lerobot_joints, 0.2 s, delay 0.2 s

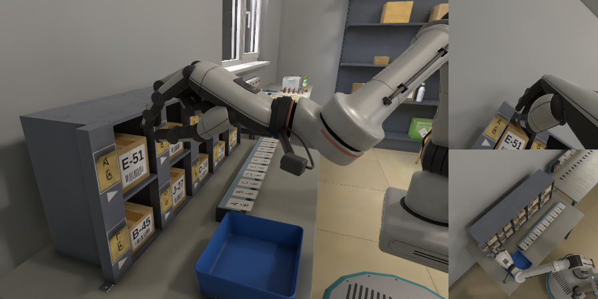R joints -66 25 89 -131 71 101, 568 611 355, 83 17 -53, 52 11 85, 4, tips 21 54 177, 34 79 178, 9 79 178, -14 57 94, -31 55 85. Torso joints 378. Base. Camera 244 934 485, 48 -80 -36, -85 -52 1
{"j1.pos": -66.5, "j2.pos": 25.0, "j3.pos": 88.5, "j4.pos": -130.6, "j5.pos": 71.5, "j6.pos": 100.9, "grip.pos": 3, "thumb_x.pos": 21.0, "thumb_y.pos": 53.6, "thumb_z.pos": 176.9, "index_x.pos": 33.9, "index_y.pos": 79.3, "index_z.pos": 177.9, "middle_x.pos": 8.6, "middle_y.pos": 79.3, "middle_z.pos": 178.2, "ring_x.pos": -13.9, "ring_y.pos": 57.0, "ring_z.pos": 93.9, "little_x.pos": -30.6, "little_y.pos": 55.1, "little_z.pos": 84.7, "t1.pos": 377.5, "forward.pos": 0.0, "left.pos": 0.0, "turn_left.pos": 0.0}

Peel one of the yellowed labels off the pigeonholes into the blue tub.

{"j1.pos": -66.5, "j2.pos": 25.0, "j3.pos": 88.6, "j4.pos": -130.6, "j5.pos": 71.3, "j6.pos": 101.1, "grip.pos": 3, "thumb_x.pos": 21.2, "thumb_y.pos": 54.0, "thumb_z.pos": 177.0, "index_x.pos": 34.0, "index_y.pos": 78.9, "index_z.pos": 178.5, "middle_x.pos": 8.7, "middle_y.pos": 79.1, "middle_z.pos": 178.5, "ring_x.pos": -13.9, "ring_y.pos": 57.0, "ring_z.pos": 93.3, "little_x.pos": -30.3, "little_y.pos": 55.0, "little_z.pos": 84.6, "t1.pos": 377.5, "forward.pos": -4.5, "left.pos": 8.9, "turn_left.pos": 0.0}
